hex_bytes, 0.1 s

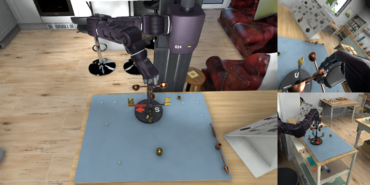R 42 510 507, 1 100 -1, 66 -1 -75, 14, tips 12 24 104, 20 49 106, 5 51 105, -9 36 47, -18 35 42. Base. Camera 721, -1 74 67, 100 1 0

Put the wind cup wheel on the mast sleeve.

7FD80187B7FA7F5820FFF800800800800800800800800800800800800800800800800800800
